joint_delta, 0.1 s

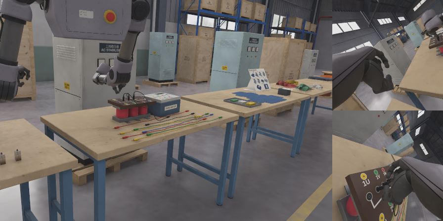R joints 19 0 64 -53 -67 59, 555 -399 189, -8 -37 -93, 65 -72 23, 11, tips 16 28 108, 22 64 109, 5 44 78, -11 41 66, -27 38 59. L joints -3 13 112 63 -51 -45, 512 173 285, 43 -43 -80, -61 51 -60, 10, tips 16 -29 109, 22 -64 110, 5 -44 74, -11 -40 66, -27 -38 60. Torso joints 710. Base. Camera -1064 356 552, 79 -56 -26, -56 -82 7

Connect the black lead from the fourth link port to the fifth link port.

R490492611588457361499t500500500i500499500m500500498r500500500l500500500 L500500500500500499501t500500500i500501500m500500501r500500500l500500499 B500500500
